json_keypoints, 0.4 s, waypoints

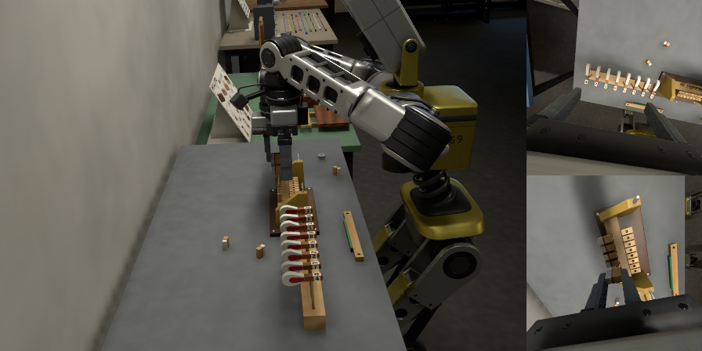R 355 -48 959, 0 0 -100, -100 5 0, 24. L 331 300 1103, 0 0 -100, 0 -100 0, 110. Base. Camera 341 1230 1522, 3 -90 -43, -100 -1 -6
{"right": {"points": [354.8, -47.8, 1079.5, 376.6, -48.9, 959.4, 332.7, -46.8, 959.5]}, "left": {"points": [330.7, 299.8, 1222.9, 331.0, 235.3, 1102.6, 330.8, 365.3, 1103.1]}, "base": [0.0, 0.0, 0.000]}

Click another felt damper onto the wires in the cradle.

{"right": {"points": [355.0, -43.1, 1058.7, 370.7, -43.1, 938.6, 338.8, -43.0, 938.7]}, "left": {"points": [330.7, 299.8, 1222.9, 330.9, 234.6, 1103.1, 330.7, 364.6, 1102.8]}, "base": [-0.6, 0.1, 0.000]}
